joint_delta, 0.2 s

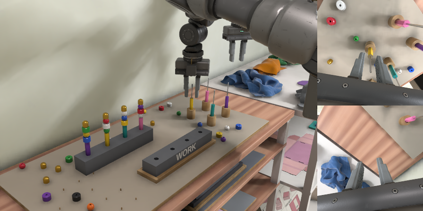R joints 124 27 -130 107 -59 23 -159, 519 -239 187, 0 0 -100, 58 81 0, 30. L joints 104 -4 -116 77 -67 20 111, 552 5 104, -1 0 -100, -87 -49 1, 24. Torso joints 699. Base. Camera -70 906 521, 60 -70 -39, -76 -65 0

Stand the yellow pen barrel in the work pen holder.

R500500500501500500500500 L474497492494511477499500 B500500500
